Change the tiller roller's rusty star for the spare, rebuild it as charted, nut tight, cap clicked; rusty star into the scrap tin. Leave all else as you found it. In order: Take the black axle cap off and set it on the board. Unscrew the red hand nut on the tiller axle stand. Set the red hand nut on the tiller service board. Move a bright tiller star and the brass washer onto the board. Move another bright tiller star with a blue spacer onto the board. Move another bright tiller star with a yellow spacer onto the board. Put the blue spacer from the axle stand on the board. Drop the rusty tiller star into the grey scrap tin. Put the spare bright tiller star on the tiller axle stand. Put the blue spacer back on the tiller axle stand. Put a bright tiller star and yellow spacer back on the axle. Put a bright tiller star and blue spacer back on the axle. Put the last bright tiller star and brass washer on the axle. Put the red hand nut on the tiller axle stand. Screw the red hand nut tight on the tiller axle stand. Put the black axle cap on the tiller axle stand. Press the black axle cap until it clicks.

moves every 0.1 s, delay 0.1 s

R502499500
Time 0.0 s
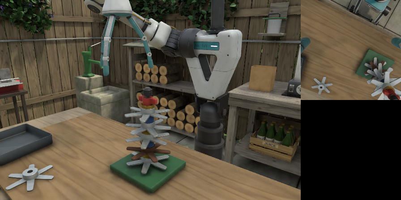C517 R478525421500600500570500429175t500404700i583548700m417548700e448466507

R503499501 B501500500
R505499503 B504500500
R507499505 B507500500
R509499507 B510500500
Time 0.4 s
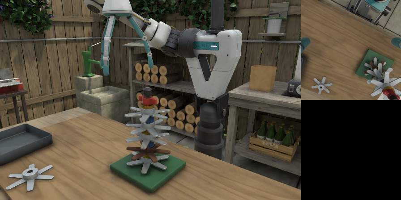C517 R478525421500600500570499429175t500404700i583548700m417548700e448466507

R511499510 B512500500
R512499511 B513500500
R512499511 B513500500
R512499510 B512500500
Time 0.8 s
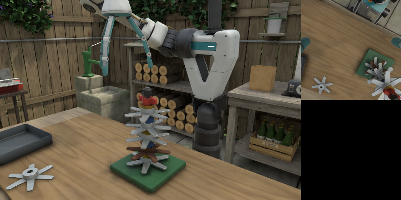C517 R477525421500600500570499429175t500404700i583548700m417548700e444466505

R511499508 B510500500
R508499506 B506500500
B503500500
R504498502
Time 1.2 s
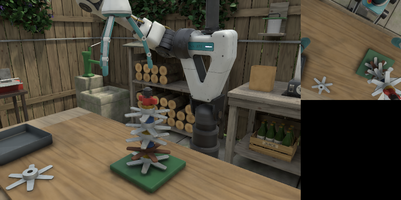C517 R477525421500600500570499429175t500404700i583548700m417548700e441465504

hold
hold
hold
R504489496t500504500i496498500m504498500
R507481490t500510500i492495500m508495500
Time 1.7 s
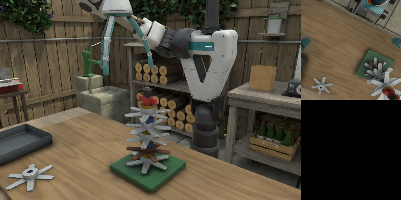C517 R478525421501600500570499429175t500404700i583548700m417548700e441465504

R515480478t500512500i490494500m510494500
R522488466t500511500i490495500m510495500
R528495454t500511500i490495500m510495500e521492455
R531498448t500511500i491495500m509495500e525493450
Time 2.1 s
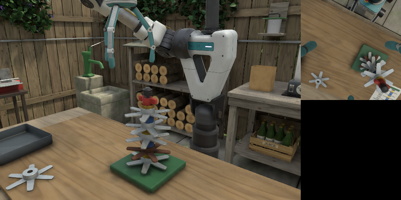C517 R483519413501600500570500429149t500419700i570541700m430541700e445462497

R533499446500500501500t500511500i491494500m509494500e529495448
R533499447t500511500i491494500m509494500e529499451
R529500453t500511500i491494500m509494500e528501457
R523499462t500511500i490495500m510495500e524501466
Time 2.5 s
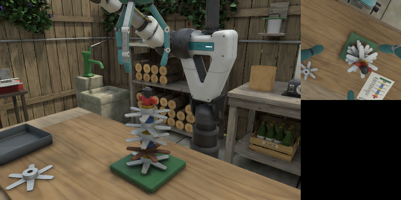C517 R494519393500600501570501429120t500434700i558533700m442533700e455460477

R515499477t500511500i490495500m510495500
Rt500511500i490495500m510495500
Rt500511500i490494500m510494500
Rt500512500i490494500m510494500
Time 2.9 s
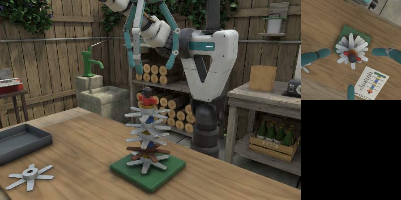C517 R499519385500600501570500429092t500449700i545527700m455527700e462460468

Rt500512500i490494500m510494500
Rt500512500i490494500m510494500
Rt500512500i490494500m510494500
R503498499t500506500i489494500m511494500
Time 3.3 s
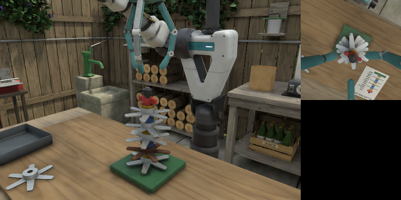C517 R498519386500600500570500429061t500465700i533519700m467519700e462460469

Rt500506500i495497500m505497500
Rt500501500i499499500m501499500
Rt500510498i490494497m510494497
Rt500501500i498499500m502499500
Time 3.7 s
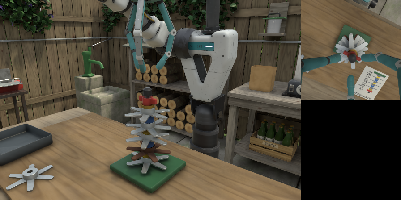C517 R499519385500600500570500429046t500471700i526515700m474515700e462460468

R502499500
hold
R502506498t500499500
R503517495
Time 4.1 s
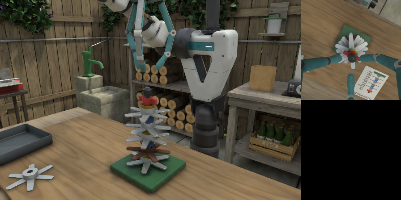C517 R499519385500600500570500429042t500473700i523514700m477514700e462460468

R503529494
R503536494
R502534496
R502526499e494510498
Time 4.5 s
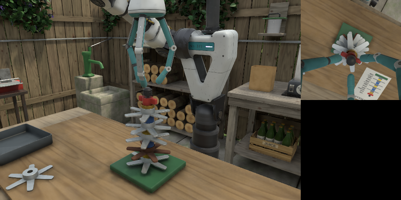C517 R499530383500600500570500429042t500473700i523514700m477514700e461464466

R502515500
R502507500
R502502500
hold
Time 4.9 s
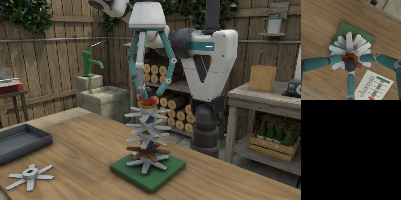C517 R499535383500600500570500429042t500473700i523514700m477514700e460466465

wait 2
Rt500506500i495497500m505497500
Rt500511500i490494500m510494500
Rt500512500i489494500m511494500
Rt500503499i495497499m505497499
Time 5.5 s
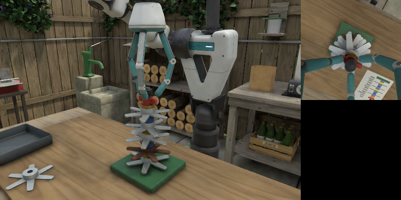C517 R499535383500600500570500429035t500476700i521512700m479512700e459467465

Rt500510496i487493495m513493495
Rt500518493i479487490m521488490
Rt500521492i475485488m524486488
Rt500517494i480489491m519488491
Rt500515495i481490492m518489492
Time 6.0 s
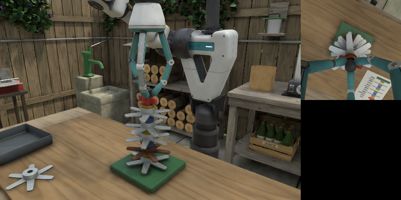C517 R499536383500600500570500429015t500485698i512507698m488507698e459467465

R501497499t500516495i480489491m520488491
R501496499
R502494499t500519493i477487489m523487489
R502492500t500521492i474486487m526485487
R502490500t500522492i472485487m527484487
R502488500
R502489500i472486487m527483486
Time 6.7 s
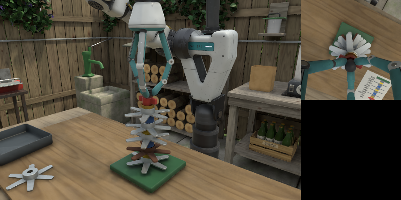C517 R499534383500600500570500429015t500485698i512506698m489507698e460466466

R501491500t500514495i481491492m519487491
R501489500t500514496m519488492
R502489500
hold
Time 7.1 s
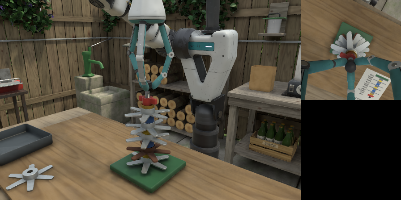C517 R499530383500600500570500429015t500485698i512507698m488507698e460465466

hold
hold
hold
R496496503500501500500t500513496i483492494m517489492
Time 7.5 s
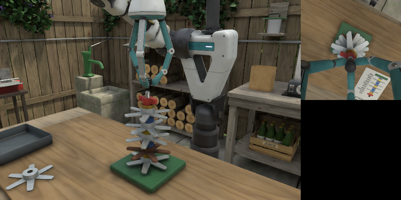C517 R499529383500600500570500429015t500485698i512507698m488507699e461465466

R489494506500502500500t500511496i484493494m516489493
R476497511500503500500t500511497i485494495m515490494e486500518
R464502517500505500500t500510497i486494495m514490494
R454508521500506500500i487494495m514491494
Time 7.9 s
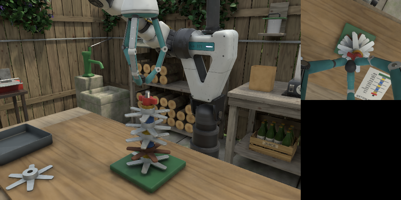C517 R494528385500600500568500427016t500485698i512508698m487507699e459464468

R448512523500507500500t500509497
R447517523500508500500i488494495e473512532
R450522523500508501500
R454529522501509501500i488494496m514492494
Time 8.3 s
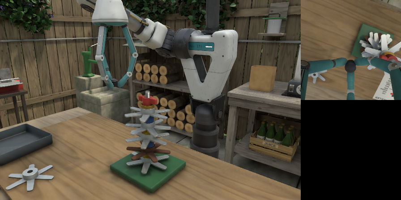C517 R475533393501600500561499421016t500485698i512508698m487507699e449468480

R457534520500510501500
R460540518500510500500
R462543517500510500500e481523522
R464545516500510500500e483524519
